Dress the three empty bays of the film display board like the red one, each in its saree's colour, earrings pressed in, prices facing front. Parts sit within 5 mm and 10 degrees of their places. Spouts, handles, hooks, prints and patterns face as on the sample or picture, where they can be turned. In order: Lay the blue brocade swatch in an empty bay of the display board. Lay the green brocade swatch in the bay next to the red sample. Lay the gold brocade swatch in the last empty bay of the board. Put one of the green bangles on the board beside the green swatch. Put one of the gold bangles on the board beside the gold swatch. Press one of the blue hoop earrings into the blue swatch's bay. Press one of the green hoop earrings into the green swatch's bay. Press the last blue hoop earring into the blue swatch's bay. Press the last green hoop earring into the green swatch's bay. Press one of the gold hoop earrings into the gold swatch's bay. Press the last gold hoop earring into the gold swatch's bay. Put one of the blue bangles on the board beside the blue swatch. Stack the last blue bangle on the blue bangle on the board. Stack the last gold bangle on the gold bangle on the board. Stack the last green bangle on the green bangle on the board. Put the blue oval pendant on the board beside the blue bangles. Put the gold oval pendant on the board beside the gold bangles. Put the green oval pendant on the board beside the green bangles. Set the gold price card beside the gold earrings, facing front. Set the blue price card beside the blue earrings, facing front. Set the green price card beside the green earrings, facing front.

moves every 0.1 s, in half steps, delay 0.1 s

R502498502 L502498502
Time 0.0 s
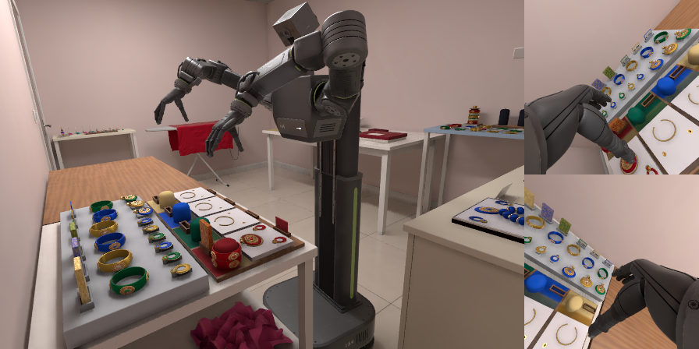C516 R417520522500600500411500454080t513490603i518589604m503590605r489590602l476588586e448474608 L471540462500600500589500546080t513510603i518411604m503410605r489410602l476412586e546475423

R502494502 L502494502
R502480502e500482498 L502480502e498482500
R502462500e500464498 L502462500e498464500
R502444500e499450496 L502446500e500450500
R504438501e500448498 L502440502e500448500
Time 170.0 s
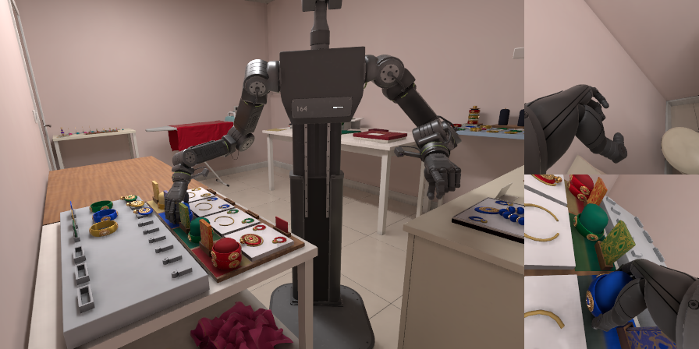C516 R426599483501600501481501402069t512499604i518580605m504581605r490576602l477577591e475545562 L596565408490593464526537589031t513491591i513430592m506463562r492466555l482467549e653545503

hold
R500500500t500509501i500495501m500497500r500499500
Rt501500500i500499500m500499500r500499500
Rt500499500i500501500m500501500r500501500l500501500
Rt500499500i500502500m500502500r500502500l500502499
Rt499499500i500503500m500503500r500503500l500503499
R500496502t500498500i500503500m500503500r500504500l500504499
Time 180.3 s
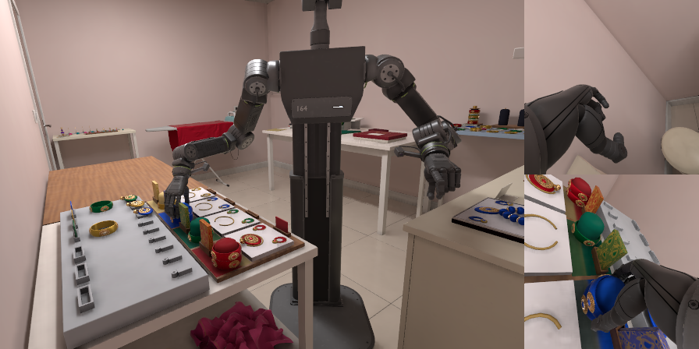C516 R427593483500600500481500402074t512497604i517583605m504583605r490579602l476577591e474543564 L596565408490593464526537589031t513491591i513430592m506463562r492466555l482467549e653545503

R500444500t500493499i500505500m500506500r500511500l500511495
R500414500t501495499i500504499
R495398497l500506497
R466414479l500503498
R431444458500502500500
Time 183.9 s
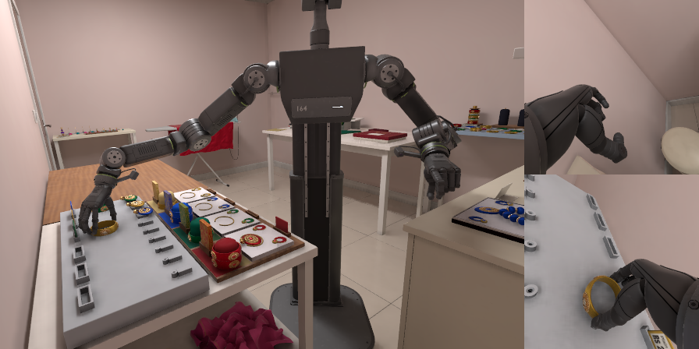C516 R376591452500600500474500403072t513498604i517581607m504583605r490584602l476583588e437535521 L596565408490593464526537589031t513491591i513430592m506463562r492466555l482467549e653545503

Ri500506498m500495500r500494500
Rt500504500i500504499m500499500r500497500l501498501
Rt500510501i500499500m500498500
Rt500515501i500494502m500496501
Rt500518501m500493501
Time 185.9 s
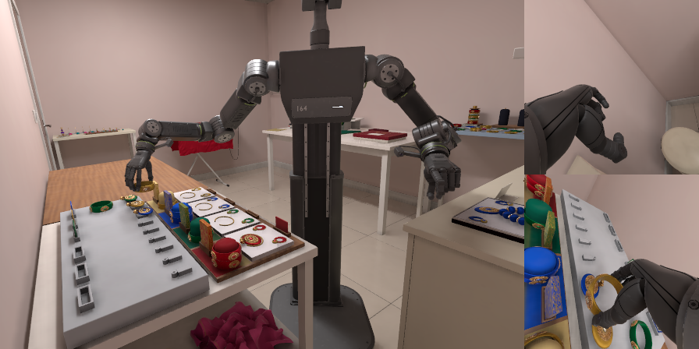C516 R396572499500600499479499402069t513501605i518584606m503583605r490579602l477579590e459534564 L596565408490593464526537589031t513491591i513430592m506463562r492466555l482467549e653545503

R551502617500496498500e575478567
R544512600e562472557
R529534566502498500500e541484532
R513550532
R506550509
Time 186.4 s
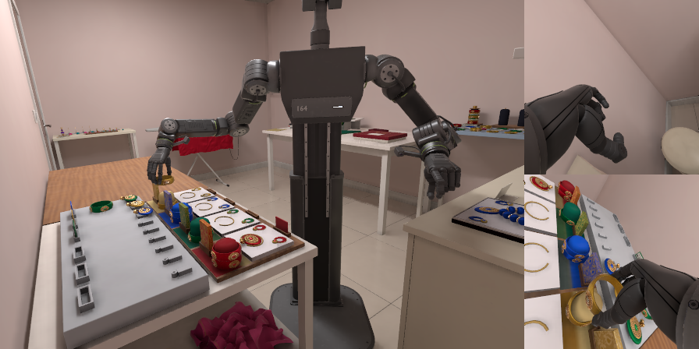C516 R404576518500600499481499402069t513501605i518584606m503583605r490579602l477579590e472532573 L596564409490593464526537589031t513491591i513430592m506463562r492466555l482467549e653545503

R500536500i499494501m501491500
R500518500
hold
R502500500
R502500500
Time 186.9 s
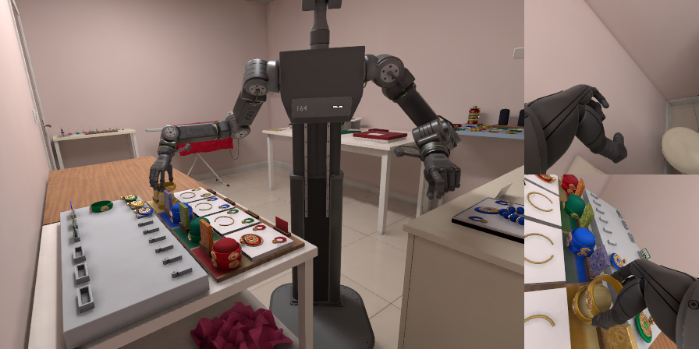C516 R404581518500600500481500402069t513500605i517582606m503582605r490579602l477579590e472533572 L596565408490593464526537589031t513491591i513430592m506463562r492466555l482467549e653545503

hold
hold
hold
R500500498
Ri499496501m501493500
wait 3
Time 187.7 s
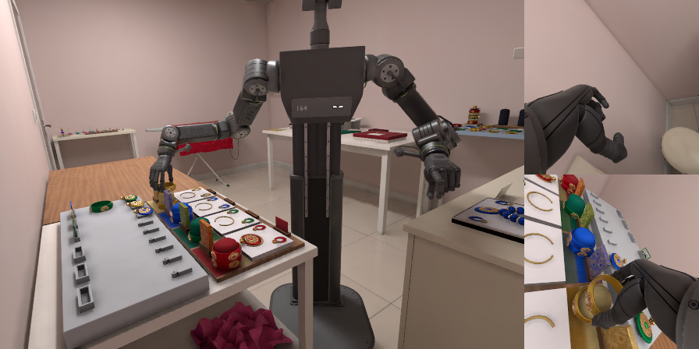C516 R403581518500600500481500402069t513501605i517583606m504582605r490579602l477579590e472533572 L596565408490593464526537589031t513491591i513430592m506463562r492466555l482467549e653545503

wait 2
R498502498499498496500
R497506496499498494500
R497520496
R500534498
R502544500
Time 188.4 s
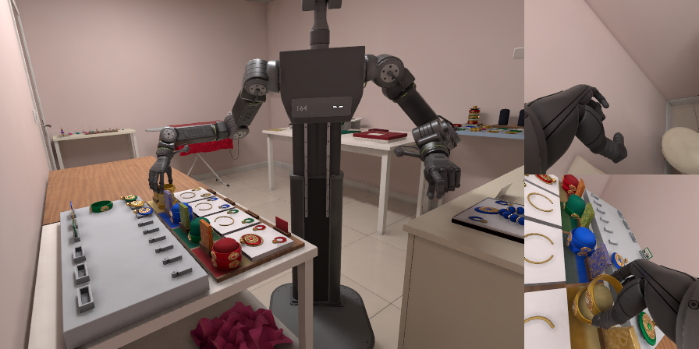C516 R403584517502600499482500402069t513501605i517583606m504582605r490579602l477579590e470534571 L596565408490593464526537589031t513491591i513430592m506463562r492466555l482467549e653545503

R502546500
R500538500
R500528500
hold
hold
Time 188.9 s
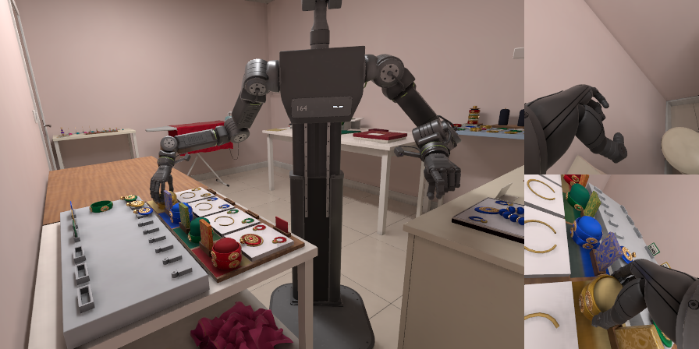C516 R403592517503600499482500402069t513501605i517583606m504582605r490579602l477579590e471537568 L596565408490593464526537589031t513491591i513430592m506463562r492466555l482467549e653545503

R502500500
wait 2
R500500500t500508500i499498500m500496500
Rt499500500i500501500m500499500
Rt500499500m500501500r500501500l500501500
Rt500499500i500502499m500502500r500502500
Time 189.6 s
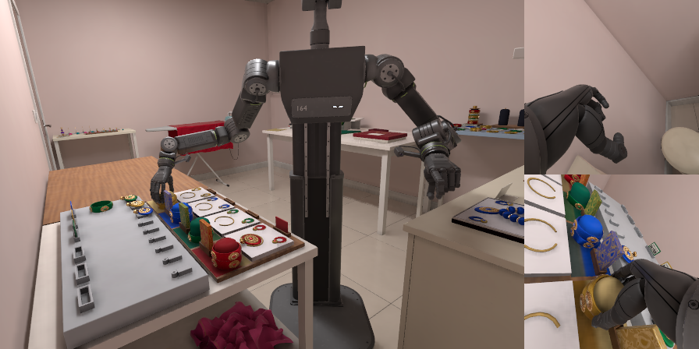C516 R403592517502600499482500402072t512498604i517583606m503583605r490579602l477580590e471537568 L596565408490593464526537589031t513491591i513430592m506463562r492466555l482467549e653545503

R502500500t500499500m500503500r500503500
R502496500t500498500m500503500r500504500l500503499
R500474500t500491499i500504499m500506500r500508500l500507496
R500446500t501491498i501507498r500506500l500507496
R500414500t500494499m500503500r500505500l500506497
R498398500502502500500r500503500
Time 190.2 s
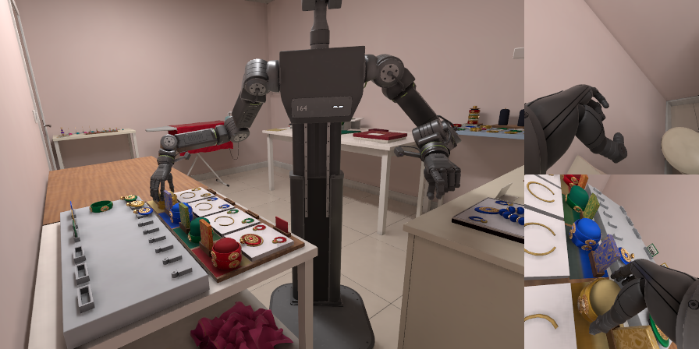C516 R403587517502600499481500402080t513490603i518587605m503589605r490587602l477585587e471534571 L596565408490593464526537589031t513491591i513430592m506463562r492466555l482467549e653545503

R481414495500514500500l499503498
R464446488500528500500t500501500
R449474482500538500500
R442490479500542500500
R442496479500544502500
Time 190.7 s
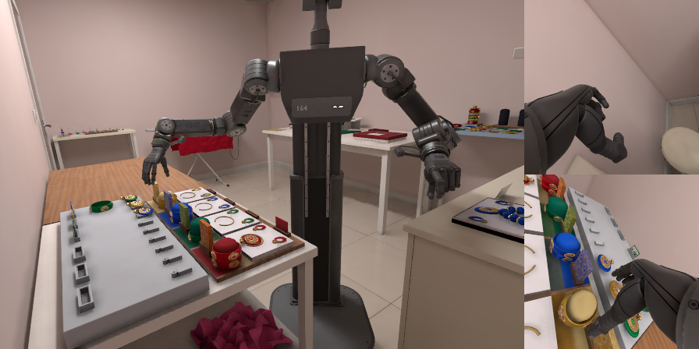C516 R396573515502600500465500406080t513490603i518589604m503590605r489590602l477586587e466531571 L596565408490593464526537589031t513491591i513430592m506463562r492466555l482467549e653545503

R442500481500544502500
R442502479500544502500
R442506481502544502500
R442510479500544502500
R442514481502546502500
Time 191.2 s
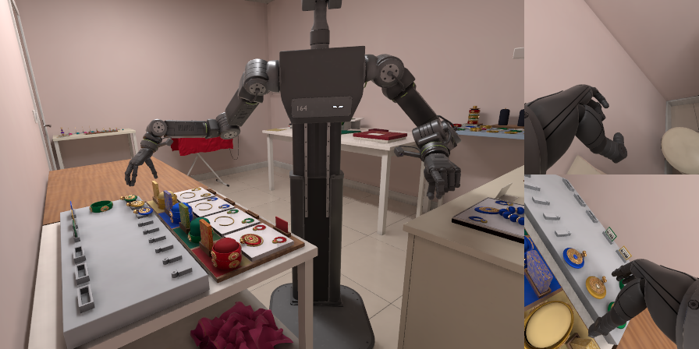C516 R383573510502600499436501423080t512490603i518589604m503590605r489590602l477586587e459533565 L596565408490593464526537589031t513491591i513430592m506463562r492466555l482467549e653545503

R440514479500546502500
R440514481502544502500
R442514481502544502500
R442514481502544502500
R442514479501544504500
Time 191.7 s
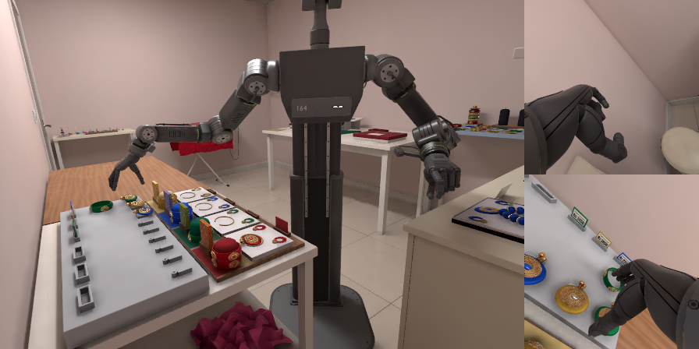C516 R370577506502600499414501449080t512490603i518589604m503590605r489590602l477586587e452536555 L596565408490593464526537589031t513491591i513430592m506463562r492466555l482467549e653545503

R442514481501544504500
R442514481502544502500
R442514481502544502500
R446512480502542502500
R451512482502540502500
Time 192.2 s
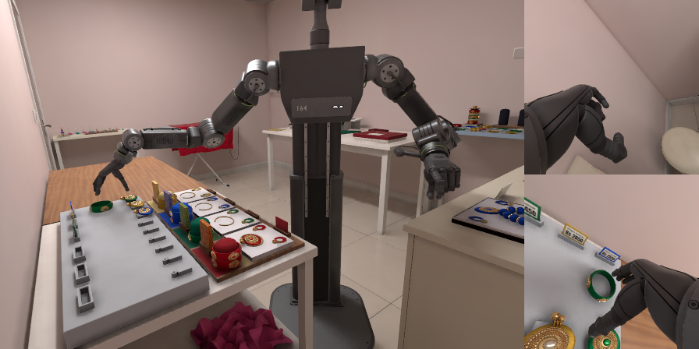C516 R357580501501600499402501481080t512490603i518589604m503590605r489590602l477587586e444537542 L596565408490593464526537589031t513491591i513430592m506463562r492466555l482467549e653545503

R459518486502532502500
R470526491500524502500
R483528495500514502500
R494524499500508502500
R498514500
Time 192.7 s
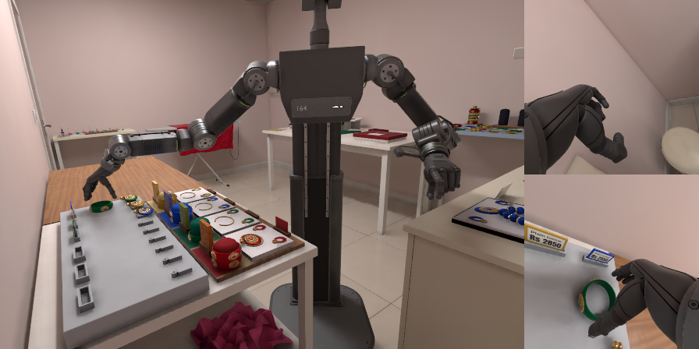C516 R349585498501600500400501501080t512490603i518589604m503590605r490590602l477587586e440536532 L596565408490593464526537589031t513491591i513430592m506463562r492466555l482467549e653545503

hold
hold
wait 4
R504498501
hold
hold
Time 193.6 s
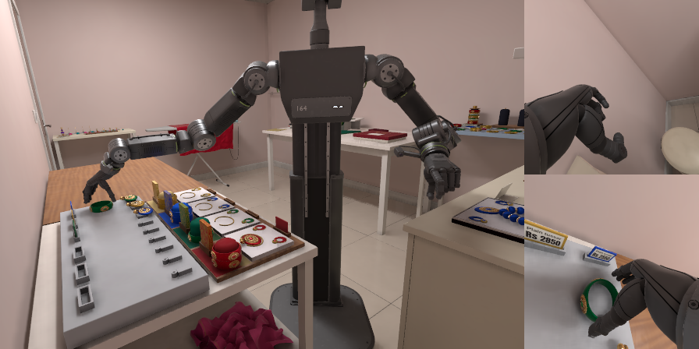C516 R349586498500600500400500501080t512490603i518589604m503590605r490590602l477587586e440537532 L596565408490593464526537589031t513491591i513430592m506463562r492466555l482467549e653545503

hold
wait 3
R503516504t500509502i500496501m500496500r500496500l500497502
R503532504t500510502i500495501m500495500r500495500l500496502
R503532504t500509501i500495501m500495500r500495500l500496502
R502520502t500506500i500494500m500495500r500495500l500497501
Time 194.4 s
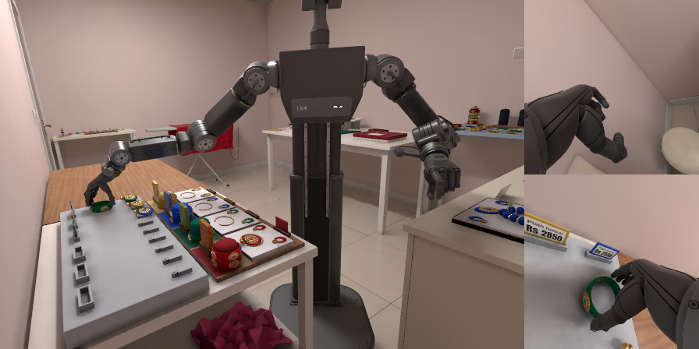C516 R349591499500600500400500501073t513498605i518584605m503585605r490585602l477583588e440537531 L596565408490593464526537589031t513491591i513430592m506463562r492466555l482467549e653545503

Rt500504500i500495500m500495500r500495500l500499500
Rt500499500i499500500m500495500r500495500l500499501
Rt500505501i500498501m500499500r500495500l500496502
Rt500513501i500495501l500496502
Rt500519500i500491501m500498500
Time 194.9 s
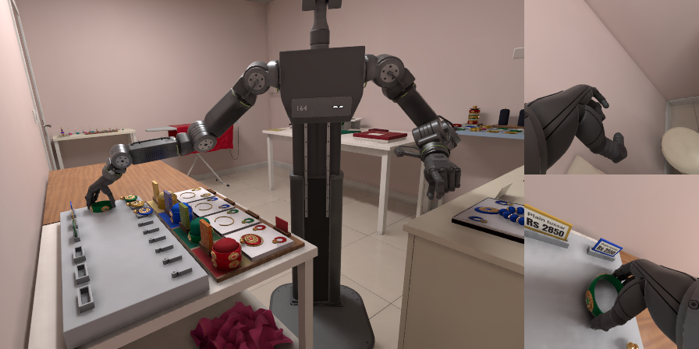C516 R349592499500600500400500501071t512499605i518583605m503583605r490578602l477579590e440537530 L596565408490593464526537589031t513491591i513430592m506463562r492466555l482467549e653545503

R500496502t501518500i499491501m500496500
R500480502i499490501m500495500r500497500
R504462499500498500500
R517440493500494500500
R536430484500486500500t500516500e511498545
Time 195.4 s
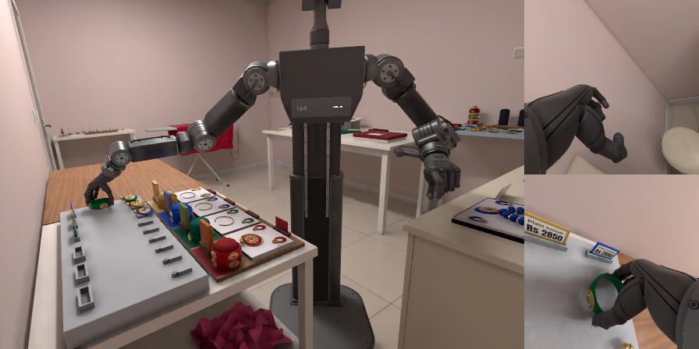C516 R350586498500600500400500500069t513501605i518583605m503583605r489578602l477578590e441537533 L596565408490593464526537589031t513491591i513430592m506463562r492466555l482467549e653545503

R566442469500474500500
R590460457500464500500
R607476449500458498500
R613482446500456498500
R615484445500456498500
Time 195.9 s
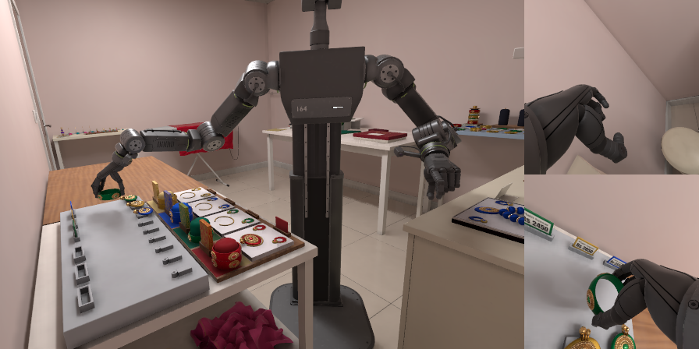C516 R368578489499600501403500475069t513501605i518583605m503583605r489578602l477578590e448540544 L596565408490593464526537589031t513491591i513430592m506463562r492466555l482467549e653545503

R613484446500454498500
R613484446500454498500
R613484446498454498500e523498533
R615484443498454498500
R615486443500454498500t499516500
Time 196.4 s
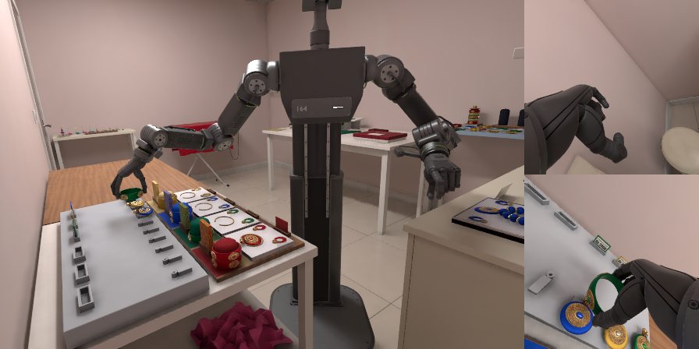C516 R393574477499600500417499444069t513501605i518583605m503583605r489578602l477578590e455542551 L596565408490593464526537589031t513491591i513430592m506463562r492466555l482467549e653545503

R613486446500456498500
R613486444499456496500
R613488444499454496500
R613492444500454498500
R613496446498454498500
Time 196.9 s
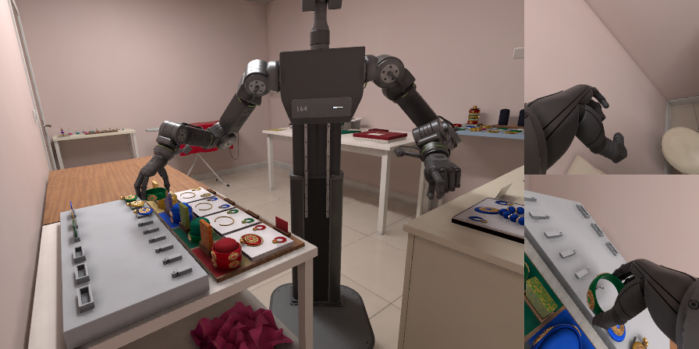C516 R418571465500600501441500419069t512501604i518583605m503583605r489578602l477578590e456541553 L596565408490593464526537589031t513491591i513430592m506463562r492466555l482467549e653545503

R613498446498454498500
R613498444500454498500
R611500444500456498500
R601506450500460498500
R588516458498464498500
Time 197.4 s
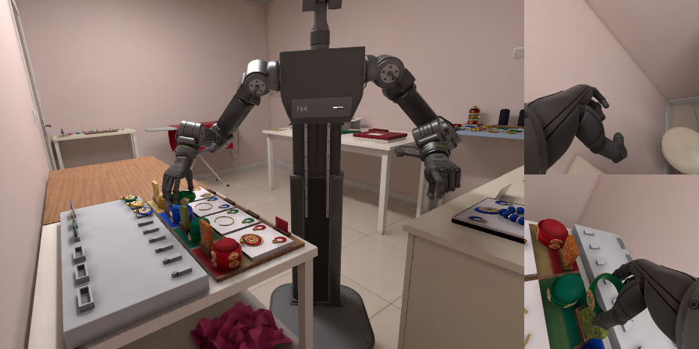C516 R442572453500600501470500404069t512501604i518583605m503583605r489578602l477578590e453542548 L596565408490593464526537589031t513491591i513430592m506463562r492466555l482467549e653545503

R558534473498476498500
R530548487500488498500
R510546496
R502534500
R502520500
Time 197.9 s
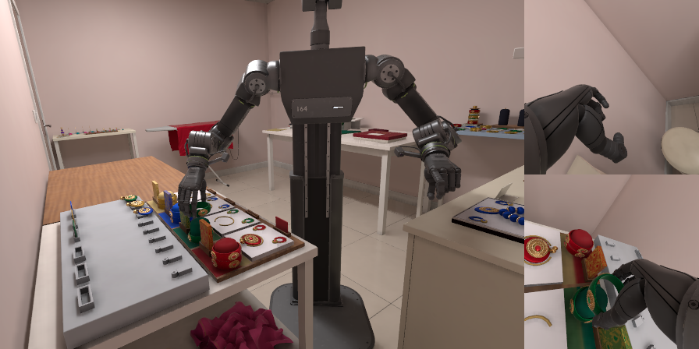C516 R450580449500600501481501402069t512501604i518583605m503583605r489578602l477578590e455544546 L596565408490593464526537589031t513491591i513430592m506463562r492466555l482467549e653545503

hold
R500502502
hold
hold
hold
hold
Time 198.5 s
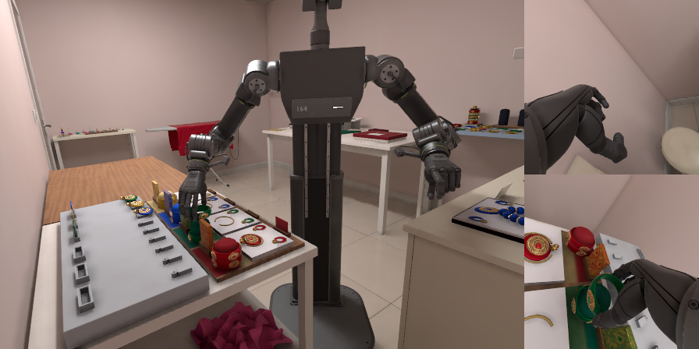C516 R450581449500600500481500402069t512501604i518583605m503583605r489578602l477578590e455544546 L596565408490593464526537589031t513491591i513430592m506463562r492466555l482467549e653545503

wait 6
R500502500500500502500
R502508498501500504500
R502522500
R502536500
R502548502500500502500
R502550502
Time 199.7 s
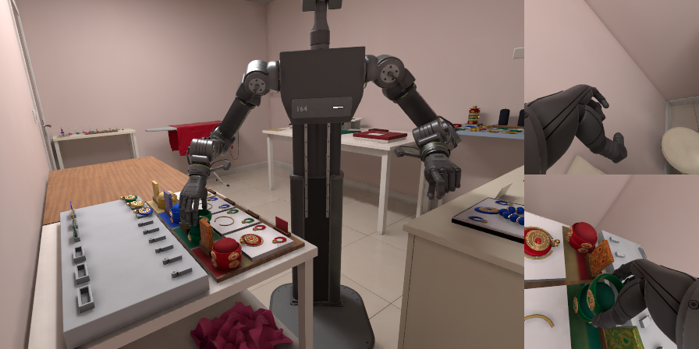C516 R450587449498600501481501402069t512501604i518583605m503583605r489578602l477578590e457546546 L596565408490593464526537589031t513491591i513430592m506463562r492466555l482467549e653545503

R500540502
R500528502
R500514502
hold
hold
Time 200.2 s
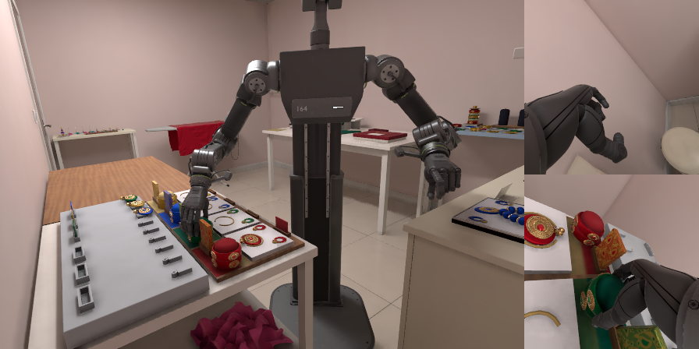C516 R450593449498600501481501402069t512501604i518583605m503583605r489578602l477578590e459547546 L596565408490593464526537589031t513491591i513430592m506463562r492466555l482467549e653545503

hold
R500500502t499508500i499495501m501497500r501499500
R500502502t500501500i500499500m500499500r500500501
Rt500499500i500501500m500501500r500501500l500501500
Rt500499500i500502500m500502500r500502500l500502499
Rt500499500i500503500m500503500r500503500l500503499
R500494500t500498500i500503500m500503500r500503500l500503499
R500472500t500494500i500503500m500504500r500507500l500506497
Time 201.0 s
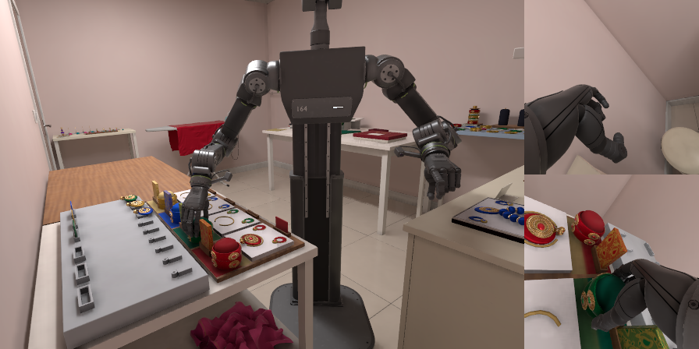C516 R450593449498600501481501402076t512498604i518587605m503586605r489581602l477580590e459547546 L596565408490593464526537589031t513491591i513430592m506463562r492466555l482467549e653545503

R500444500i500501500m500501500l500507497
R500414502i500499500r500505500
R500400502l500503498
R500424502
R500460502
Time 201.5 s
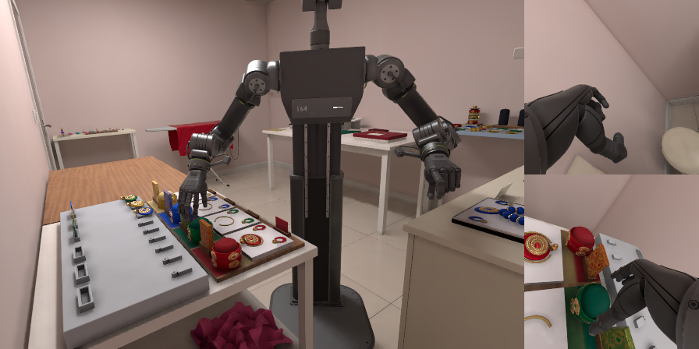C516 R450577449498600501481500402080t512492604i518584606m503587605r489587602l477586586e454544546 L596565408490593464526537589031t513491591i513430592m506463562r492466555l482467549e653545503

hold
hold
hold
R500498500 L500498502
R500490500e494484499 L500488502e500490500
R500474502e494468501 L500472502e500472500
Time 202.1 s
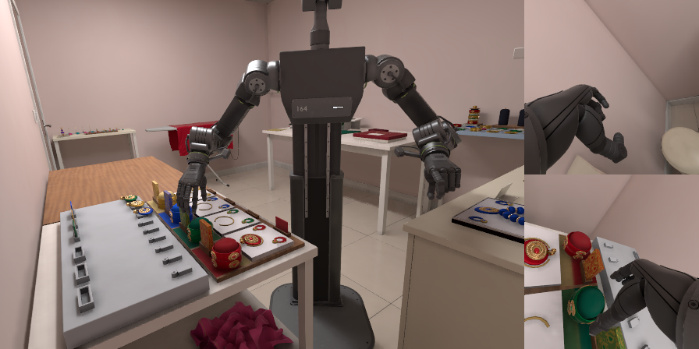C516 R450575449498600501481501402080t512492604i518583606m503587605r489587602l477586586e453543545 L596564408490593464526537589031t513491591i513430592m506463562r492466555l482467549e653545503

R500456502e496454501 L500454502e500456500
R500442502e498448498 L500444502e502448498
R500438502e496446499 L500440502e502446498
R502444502e498448498 L500444502e500448498
R502458502e502452502 L500456502e498452502
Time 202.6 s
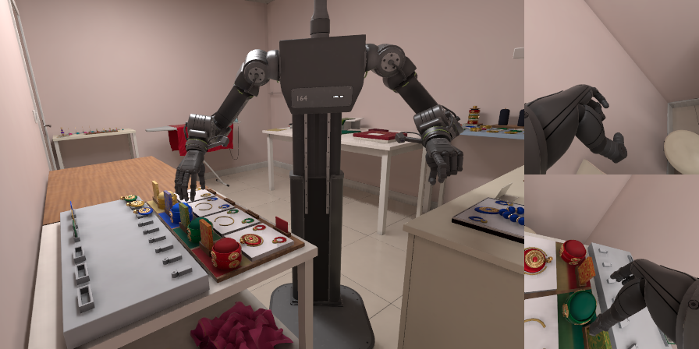C516 R450564449498600501481501402080t512492604i518583606m503587605r489587602l477586586e452532545 L596553408490593464526537589031t513491591i513430592m506463562r492466555l482467549e653534502

R500476502e504468501 Le497468505
hold
hold
hold
B499500499
B491503492
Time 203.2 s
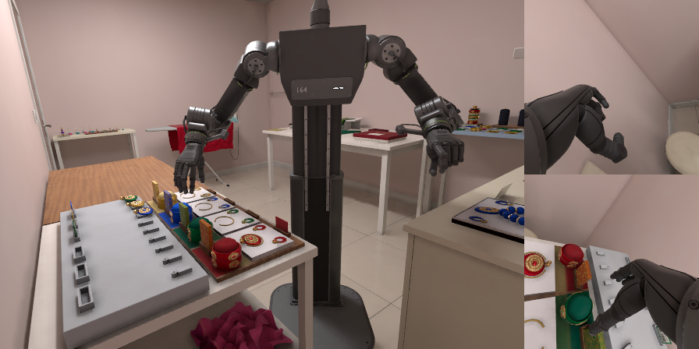C516 R450561449498600501481501402080t512492604i518583606m503587605r489587602l477586586e453528546 L596550408490593464526537589031t513491591i513430592m506463562r492466555l482467549e653530503

B478508480
B468511470
B468511471
L505496507 B479507481
hold
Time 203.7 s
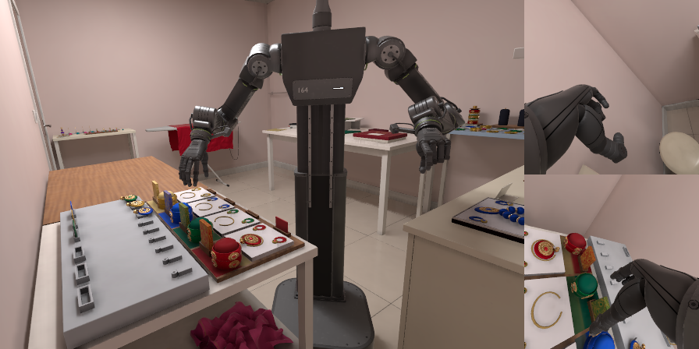C516 R450560471498600500473500404080t512492604i518583606m503587605r489587602l477586586e461528567 L593549419487593464533538586031t513491591i513430592m506463562r492466555l482467549e657530507

hold
hold
hold
hold
hold
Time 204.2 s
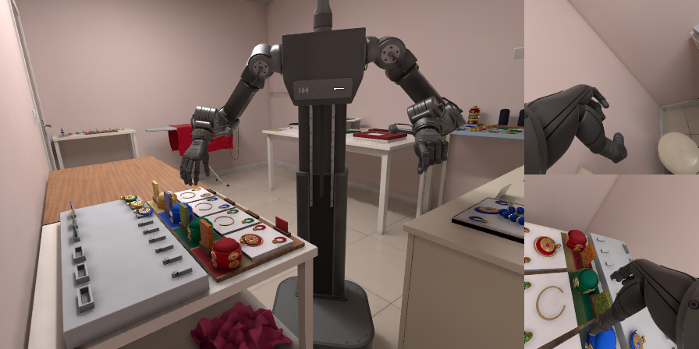C516 R449561469498600502472501404080t512492604i518583606m503587605r489587602l477586586e461528566 L591550416487593466534537587031t513491591i513430592m506463562r492466555l482467549e657530507

hold
hold
hold
hold
hold
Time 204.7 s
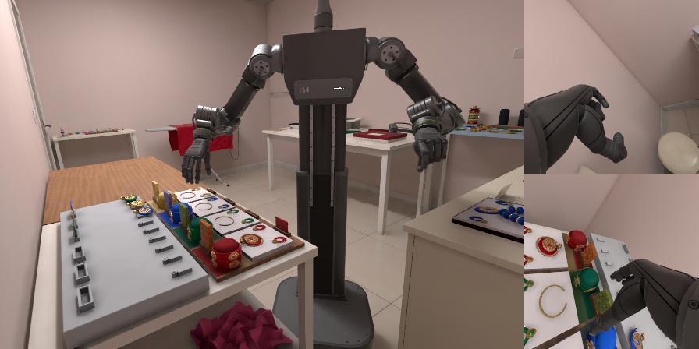C516 R449561470498600501472501404080t512492604i518583606m503587605r489587602l477586586e461528566 L592550417487593465533537587031t513491591i513430592m506463562r492466555l482467549e657530507

R503498504
R499498504t501504500i500502499m500496500r500498500
R481498505498506500500t501506500i500499499m500494500r500495500l500498501
R457500511496514503500i500500499
R430508517494524503500t500502500i500501499r500496500
